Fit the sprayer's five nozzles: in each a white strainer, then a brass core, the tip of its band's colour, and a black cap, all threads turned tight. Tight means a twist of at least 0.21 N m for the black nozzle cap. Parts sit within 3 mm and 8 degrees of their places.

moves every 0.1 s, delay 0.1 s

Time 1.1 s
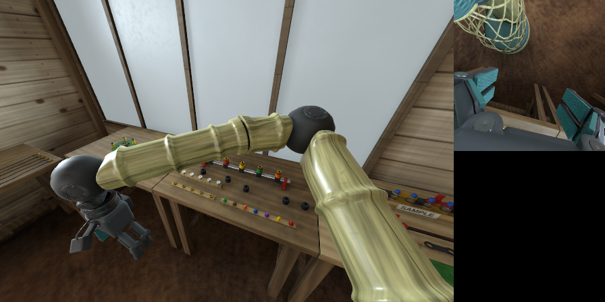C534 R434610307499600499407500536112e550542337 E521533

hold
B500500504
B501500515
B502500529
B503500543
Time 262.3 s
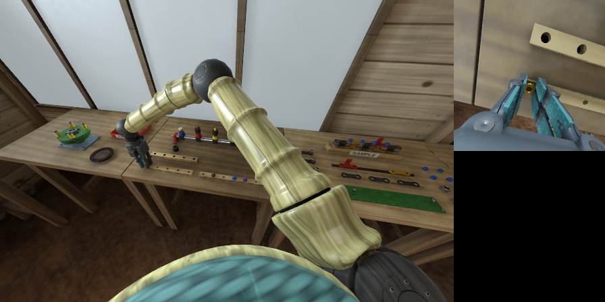C544 R392661396500600500598500481020e492542365 E478543

R504477505
R509467512
R515462521e517480501
R520462529
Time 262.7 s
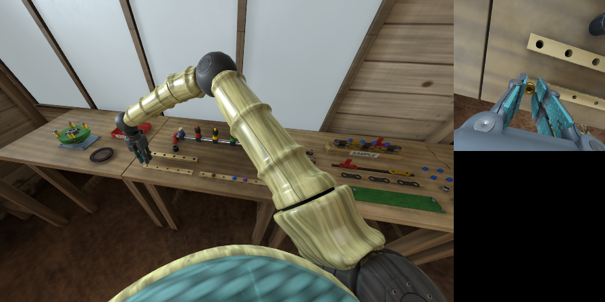C544 R394652398500600500598500481020e496536366 E478543

R523465535
R526471538
R527477541
R528482542
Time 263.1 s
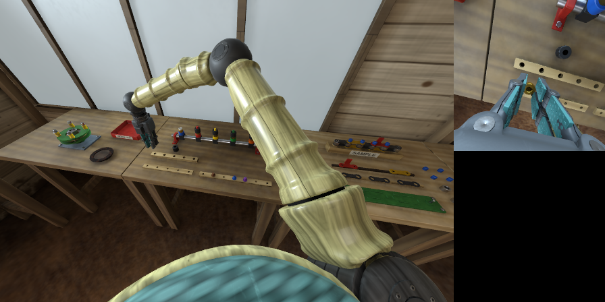C544 R404636413500600500598500481020e506530368 E478543

R529486543
R530490544
R530494545
R529498544
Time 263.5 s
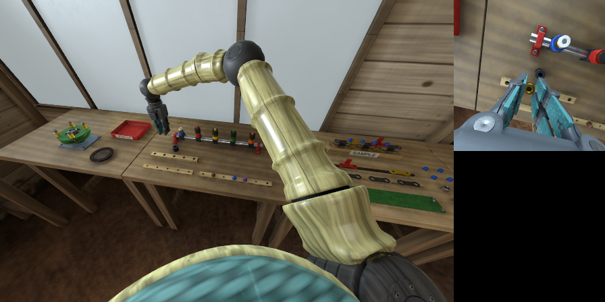C544 R417630432500600500598500481020e515533372 E478543

R525504538
R520508530
R513508520
R508507512
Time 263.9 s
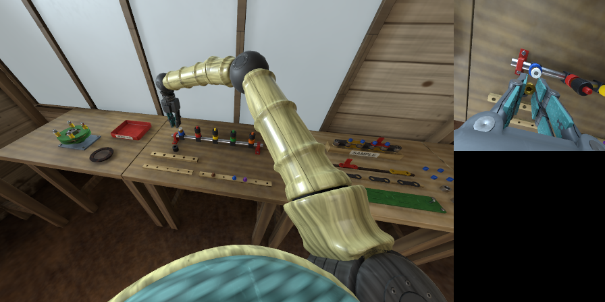C544 R428631448500600500598500481020e519540375 E478543

R504505505
R502503502
hold
R499501500
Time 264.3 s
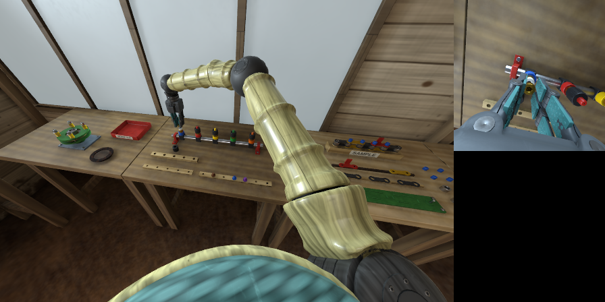C544 R431634452500600500598500481020e519542376 E478543

hold
R500500499
hold
hold
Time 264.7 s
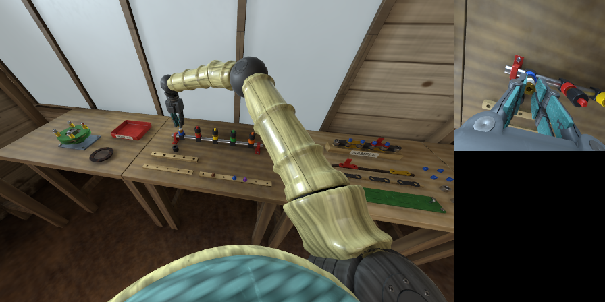C544 R431634452500600500598500481020e519542376 E478543

hold
R500503500
R500507500
R500508500
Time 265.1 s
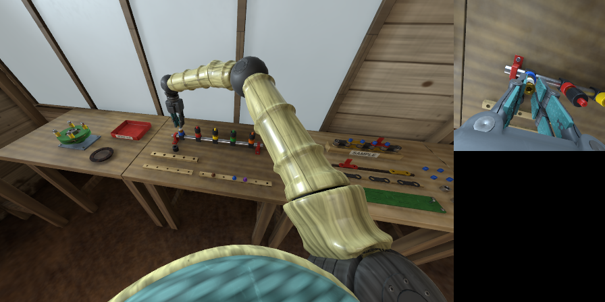C544 R431635452500600500598500481020e519543376 E478543

R500506500
R500504500
R500502500
R500501500
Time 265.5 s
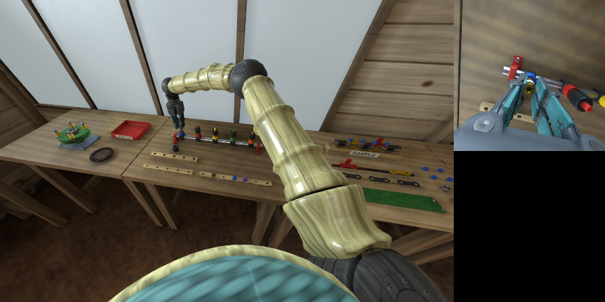C544 R431638452500600500598500481020e519544377 E478543

hold
hold
R500500499500500500524
R500499500
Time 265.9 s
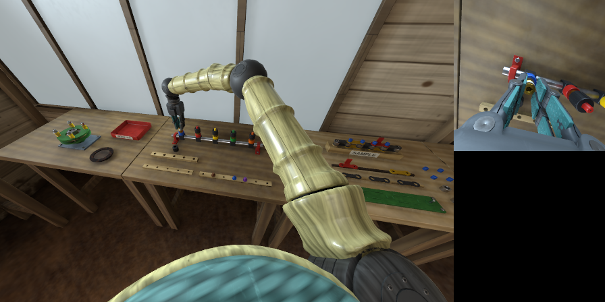C544 R431638452500600500598500481020e519545377 E478543

hold
R499498500
R500494499
R502489498e502490498
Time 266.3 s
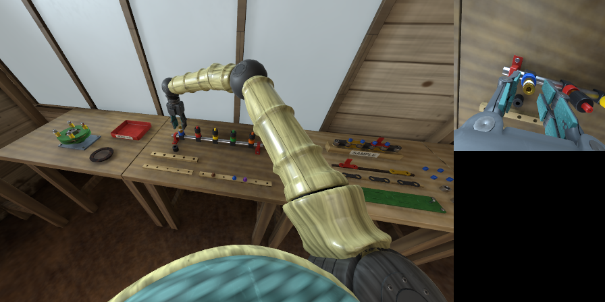C544 R431638452500600500598500481044e519544377 E478543

R509484490e513479497
R518481481
R529483472
R535487467
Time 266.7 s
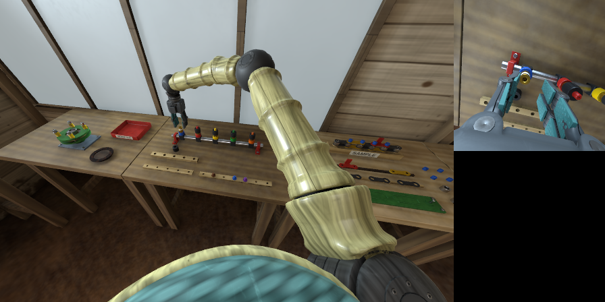C544 R435632448500600501598500481044e525536376 E478543

R537493464
R536497464
R537500463
R537501463
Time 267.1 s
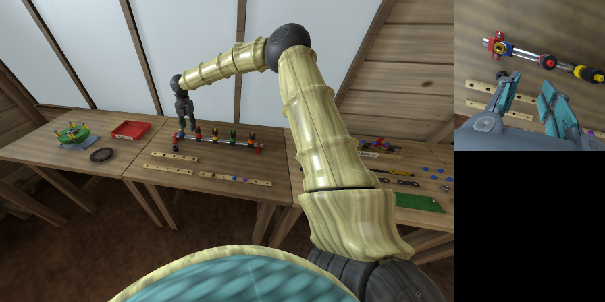C544 R450628433500600501598501481044e544522373 E478543

R537503464
R537505464e535483489
R537507464e533484488
R537508464
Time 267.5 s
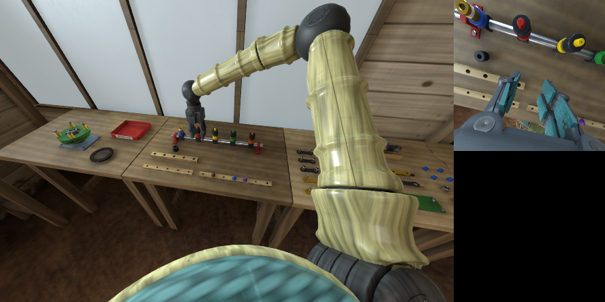C544 R466629418499600501598501481044e561514368 E478543

R537510464
R536511465
R535512465
R535514465
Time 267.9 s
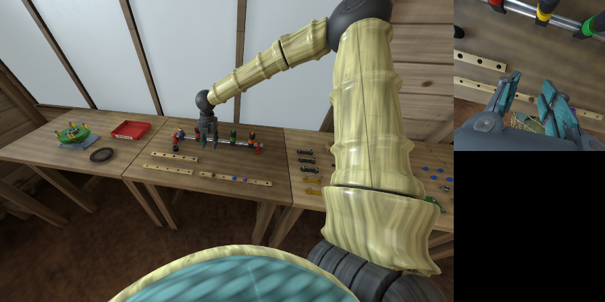C544 R482633402499600501598501481044e576509363 E478543

R535515466
R535517467
R534520467
R531521468
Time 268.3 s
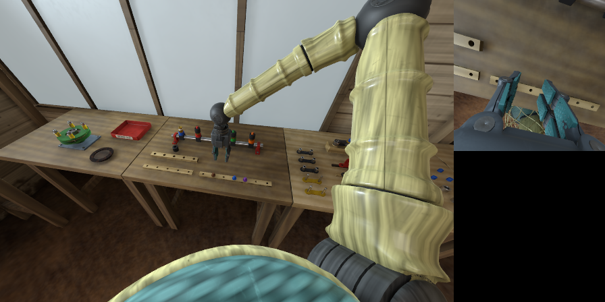C544 R498640387499600500598501481044e588507358 E478543

R526521474
R520519480
R513516487
R507511492
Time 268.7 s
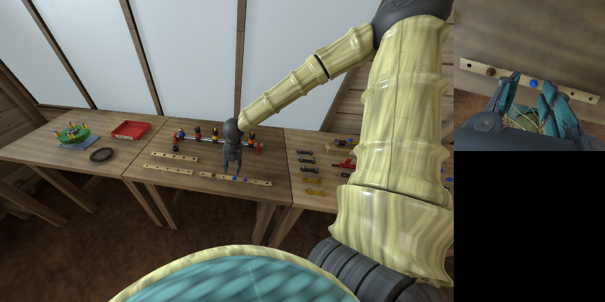C544 R510649376500600500598500481044e595508356 E478543

R503507496
R501503498
hold
R500500500
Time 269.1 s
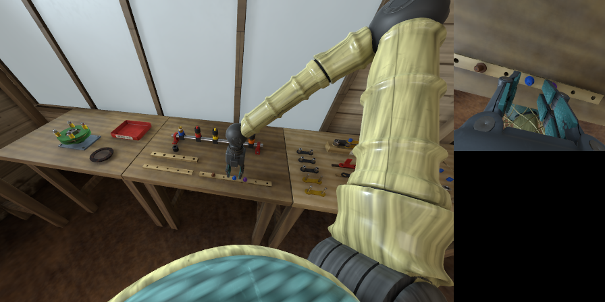C544 R512653373500600500598500481044e595509357 E478543

hold
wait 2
R499502501
R500505501
R500508501
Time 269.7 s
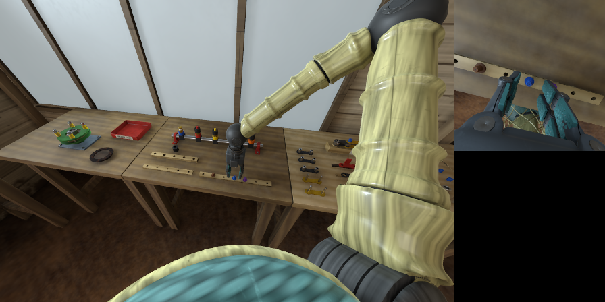C544 R512654374500600500598500481044e595509357 E478543

R500510501
R500511500
R500510500
R500506500
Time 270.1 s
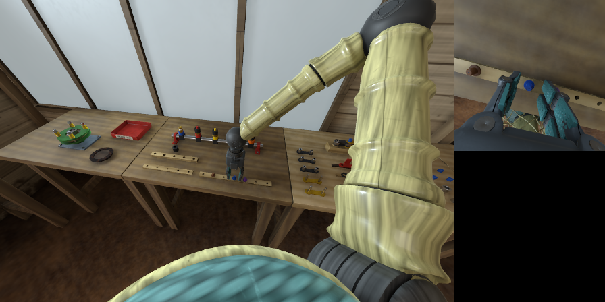C544 R512658374500600500598500481044e593511359 E478543

R499503500
hold
hold
R500500499501500500463
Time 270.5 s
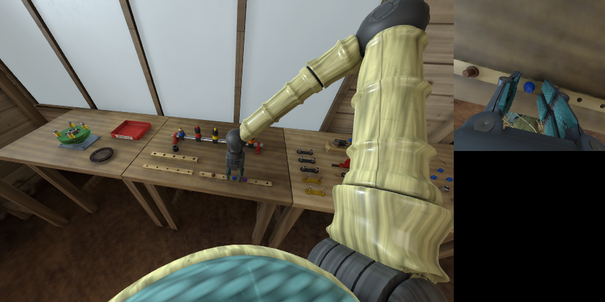C544 R512659374500600500598500481044e592512360 E478543

hold
hold
hold
hold
